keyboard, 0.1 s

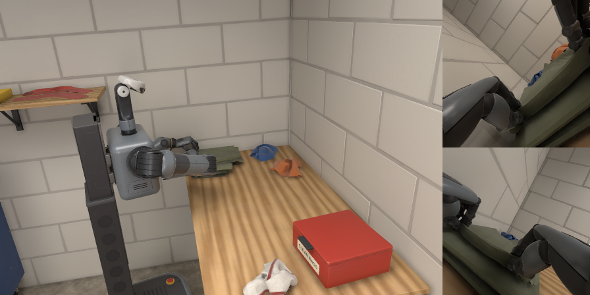R -177 780 1756, 47 76 46, 72 -63 30, 1, tips 18 34 124, 24 53 126, 6 51 126, -13 48 121. L -203 779 1928, 57 76 31, -77 63 -13, 1, tips 15 -35 123, 24 -52 125, 6 -53 126, -13 -48 121. Base. Camera 844, -2 37 93, 100 6 0

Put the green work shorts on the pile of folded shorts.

R> a4 f3 s1 x1 L> a3 f4 x1
